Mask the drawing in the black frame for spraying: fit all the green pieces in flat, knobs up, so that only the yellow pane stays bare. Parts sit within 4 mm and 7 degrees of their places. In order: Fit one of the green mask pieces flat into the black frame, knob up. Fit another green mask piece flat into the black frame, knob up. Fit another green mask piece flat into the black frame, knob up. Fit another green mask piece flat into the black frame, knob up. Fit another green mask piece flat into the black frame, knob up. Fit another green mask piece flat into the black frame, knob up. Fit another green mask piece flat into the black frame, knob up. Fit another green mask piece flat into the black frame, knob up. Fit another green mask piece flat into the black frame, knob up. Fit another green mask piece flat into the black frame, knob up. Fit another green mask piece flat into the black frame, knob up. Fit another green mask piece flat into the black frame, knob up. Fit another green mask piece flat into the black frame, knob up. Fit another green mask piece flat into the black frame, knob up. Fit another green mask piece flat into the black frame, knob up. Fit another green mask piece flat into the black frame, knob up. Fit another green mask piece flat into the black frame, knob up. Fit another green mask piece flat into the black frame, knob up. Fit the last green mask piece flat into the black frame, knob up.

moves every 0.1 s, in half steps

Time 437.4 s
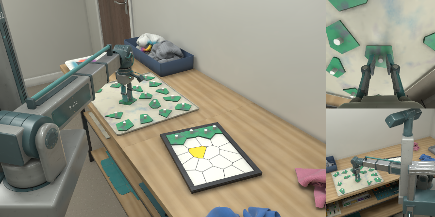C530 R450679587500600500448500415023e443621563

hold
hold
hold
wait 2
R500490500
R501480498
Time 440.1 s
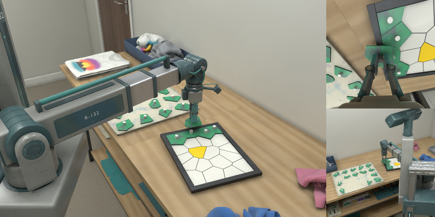C530 R526669518500600501516501401012e504612504

R619502392498468499500
R609506400498472499500
R590508416498476499500
R569510436498482499500
R545510460498488499500
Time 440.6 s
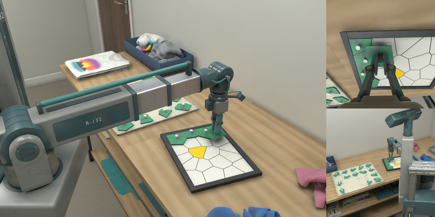C530 R545670500500600500533500405012e523613489

R525508478
R513506489
hold
hold
R500500500
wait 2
R499506502
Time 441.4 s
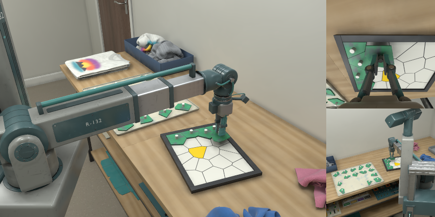C530 R548671498500600500534500406012e525614487

R499512502
R499518502
R499520502
R499522502
R499520502
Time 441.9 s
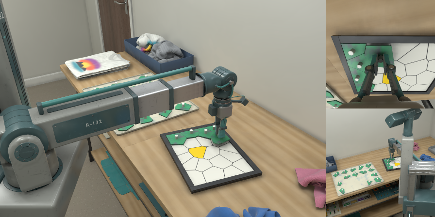C530 R547674499500600500534500406012e525617487

R501516503
R500508504
R501504505
R501504503
hold
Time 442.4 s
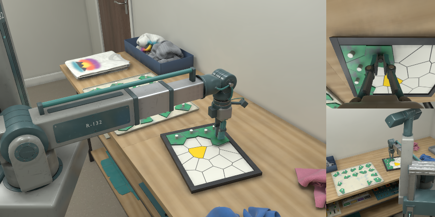C530 R547676499500600500534500406012e525619488

R500504500
R500504500
hold
hold
R500500500500500500510
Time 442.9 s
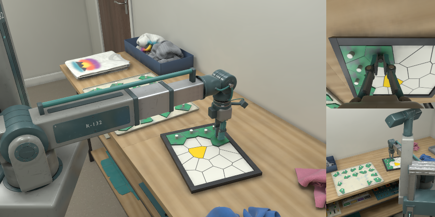C530 R547677499500600500534500406012e525619488

R500500500500500500509
hold
hold
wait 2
R500492500
R500484500
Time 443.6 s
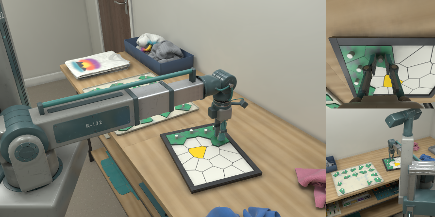C530 R547676499500600500534500406021e525619488

R497470505500498500500
R490462513500496500500
R476462532500490500500
R461468553500482500500
R440480585500472500500
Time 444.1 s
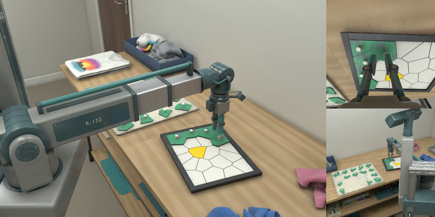C530 R545670503500600500538500408021e523614491

R421488609500462500500
R407496628500456500500
R398498639500452500503
R393500646502450501503
R391500649502450501500
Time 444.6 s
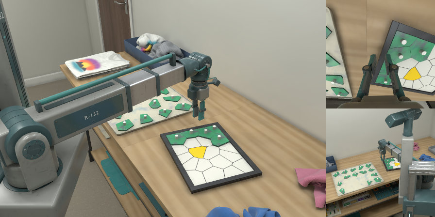C530 R527669528501600500563499422023e508612512

R391500649502450501500
R391500649502450501500
R391500649500448500500
R391502649500448500500
R389502650500448500500
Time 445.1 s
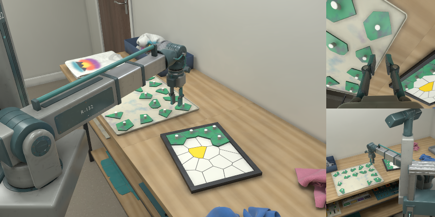C530 R506669557501600500586499449024e490612537

R390500648501450503500
R390500648501450503500
R391500649501450503500
R390500651502450501500
R391500649502450501500
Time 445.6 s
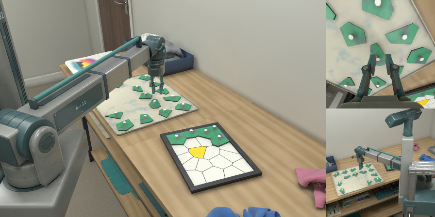C530 R484669587500600499598500481024e473612565

R392500648502450501500
R396500643502452501500
R407504628500456500500
R421510609500462500500
R441516579500472500500
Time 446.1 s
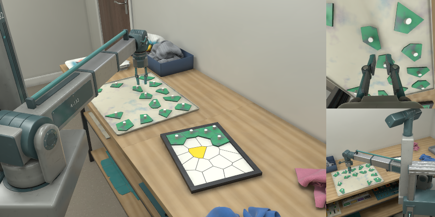C530 R465669613500600499599500513024e457613590

R461522553502482501500
R478520529502490501500
R490518513
R497512505
hold
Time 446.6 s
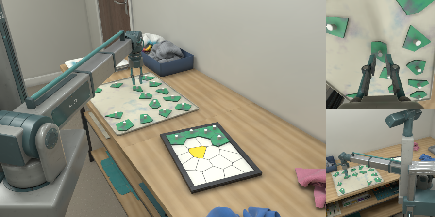C530 R460673620500600500598500521024e453616596

hold
hold
hold
R497510501
R497520501
R497528501
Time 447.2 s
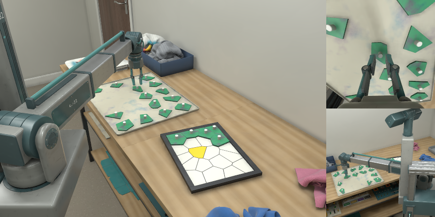C530 R459674621500600500598500521024e452617596

R497530501
R497522501
R499516502
hold
hold
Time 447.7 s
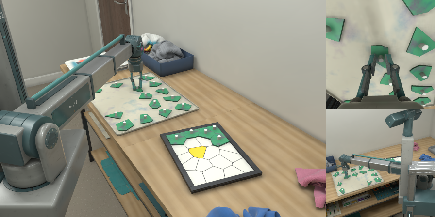C530 R459679621500600500598500521024e452621597

hold
R500500500500500500476
hold
hold
hold
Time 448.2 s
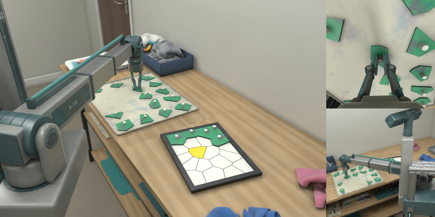C530 R459679621500600500598500521012e452621597

hold
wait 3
R500490500
R501478498
R504462493500504500500
R509452485500510500500
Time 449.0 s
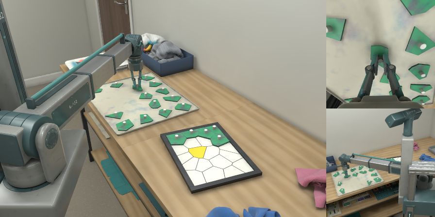C530 R459676621500600500598500520012e452619596

R521450466500524500500
R533458441500542500500
R552474410500564500500
R568486382500584500500
R581494362500598500500
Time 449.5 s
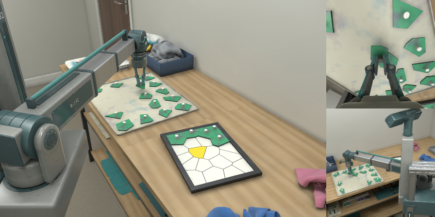C530 R467669608500600500599500490012e458613584

R589498348500608500500
R593500341498612499500
R594500340498616499500
R594500340498616499500
R594500340500616500500
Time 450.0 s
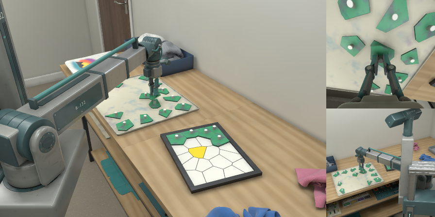C530 R485669578500600500565500424012e473612555

R595500338500616500500
R595500338500616500500
R593500337498616499500
R592500339498616499500
R594500340498616499500
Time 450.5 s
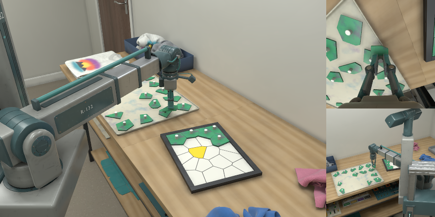C530 R503669546500600500492500400012e488612526

R594500340500616500500
R595500338500616500500
R594502340500616500500
R589504348498610499500
R581506362498600499500
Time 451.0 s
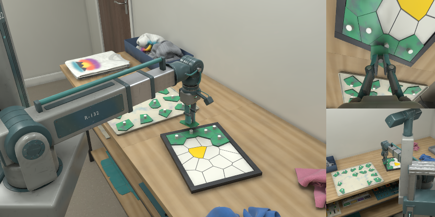C530 R522669514500600501423500436012e502613499

R566508386498582499500
R552510410498564499500
R533512441498542499500
R520510467498524499500
R508506486
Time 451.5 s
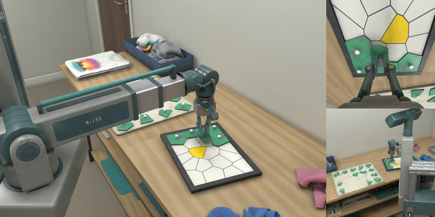C530 R532671497500600500404500473012e510614484

R503502495500504500500
hold
hold
hold
R502506501
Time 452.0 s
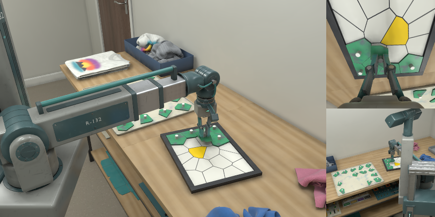C530 R532671496500600500403500475012e510615484

R502514501
R502518501
R500520500
R500520500
R500520500
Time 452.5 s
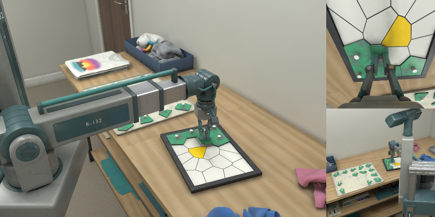C530 R532675497500600500403500475012e511617484

R501516503
R501510505
hold
R502504504
R502504501
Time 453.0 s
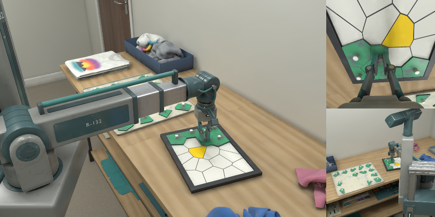C530 R533676497500600500403500475012e511619485

R502504501
hold
R500502500
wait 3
R500502500500500500510
R500502500500500500509
hold
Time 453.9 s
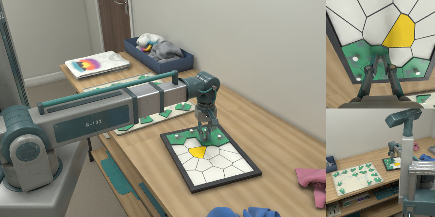C530 R533677497500600500403500475020e511619485

hold
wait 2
R500492500
R500482500
R497468505
R492460514500498500500
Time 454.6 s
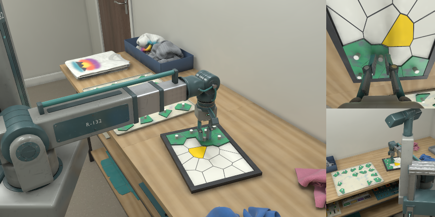C530 R533675497500600500403500475021e511618485

R479460534500494500500
R466466557500488500500
R447478587500482500500
R432488613500478500500
R419496635499474502500
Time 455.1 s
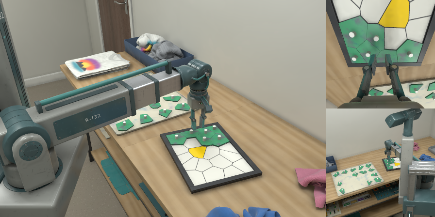C530 R526669509501600500406501467021e505613495

R411500647499472502503
R408500653500470500500
R404500655502470501500
R404500655502468501500
R403500657502468501500
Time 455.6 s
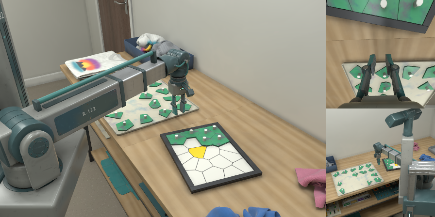C530 R508669539500600500414500449024e491612521

R405500658502468501500
R405500658502470501500
R406500656502470501500
R406500656502470501500
R407500654500470500500
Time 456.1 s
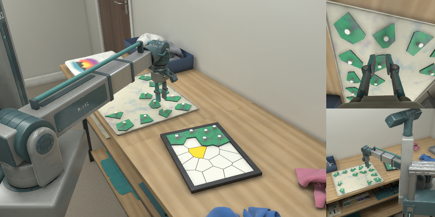C530 R489669570500600500427500432024e476612549

R410502649500470500503
R418506633500474500500
R430510612502478501500
R448516583502484501500
R466520557502488501500
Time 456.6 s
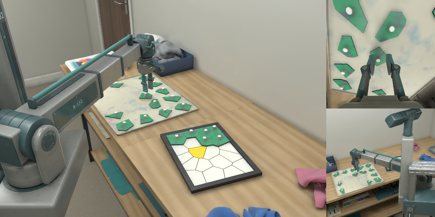C530 R474670595501600500439500420027e464613572

R480522533
R492518514
R497512505
hold
hold
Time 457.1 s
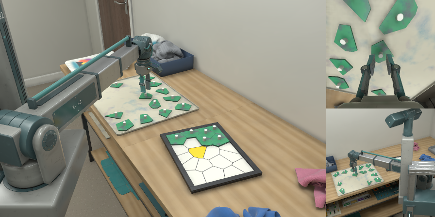C530 R471673599500600500442500419027e462616576

hold
hold
R500510500
R500520500
R500528500
R500530500
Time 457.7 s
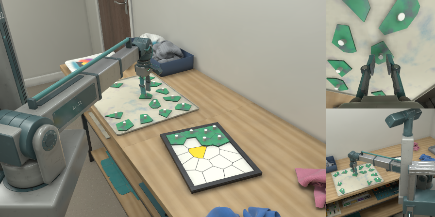C530 R471676599500600500442500419027e462618576

R500522500
R500516500
hold
hold
hold
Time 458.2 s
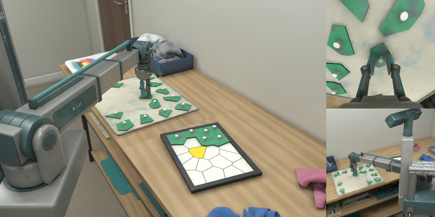C530 R471679599500600500442500419027e462621576

R500500500500500500473
hold
hold
hold
hold
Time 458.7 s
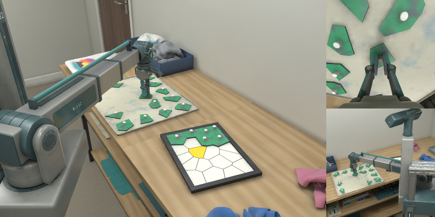C530 R471679599500600500442500419012e462621576

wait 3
R500490500
R500478500
R503462495500496500500
R507452485500492500500
R517450464500480500500
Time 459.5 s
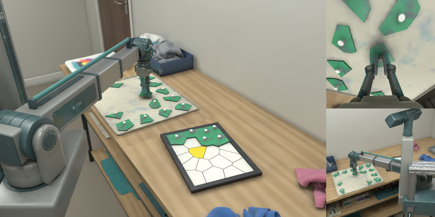C530 R472674599500600500443500418012e462617575

R528458438500468500500
R546474404500450500500
R560486377500434500500
R570494353500420500500
R575498340498414499500
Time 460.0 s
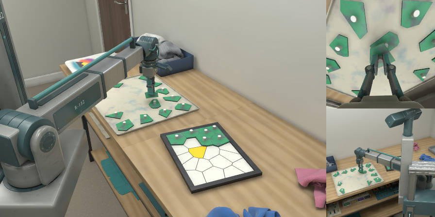C530 R481669580500600501474501403012e469612557

R579500330498410499500
R580500329498408499500
R580500329498406499500
R580500329498406499500
R580500329498406499500
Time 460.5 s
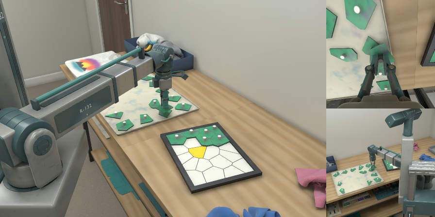C530 R496669547500600501535501406012e481612527

R581500330498408499500
R581500330498408499500
R580502331498408499500
R576502338498412499500
R568506352498420499500
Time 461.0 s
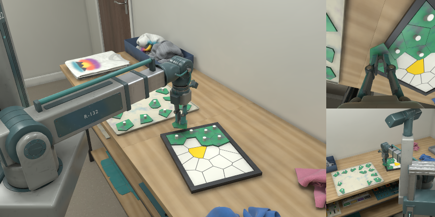C530 R512669513500600501583501444012e493613497

R557508378498434499500
R545512406498448499500
R530512439498466499500
R518510466498480499500
R508506484
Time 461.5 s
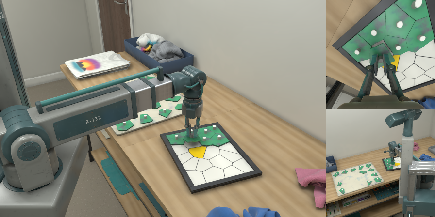C530 R521671495500600500597500476012e500614482

hold
hold
R500500500
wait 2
R499506502
R498512503
